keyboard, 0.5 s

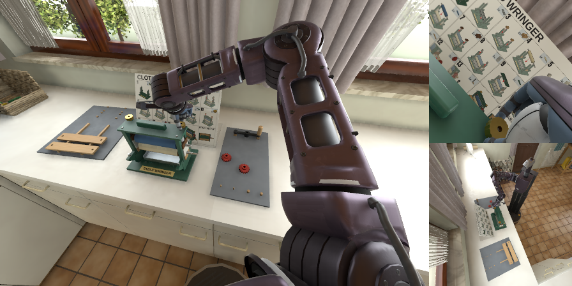R -121 354 434, 0 100 -1, 5 1 100, 11, tips 11 22 104, 13 55 105, 6 37 54, -8 33 49, -18 33 44. Base. Head -28 46. Camera 560, 0 72 69, 100 0 0

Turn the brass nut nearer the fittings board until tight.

> a1 q14 z8 thumb -5 -26 6 index -3 25 8 middle 0 0 1 ring 1 0 1 little 0 0 1
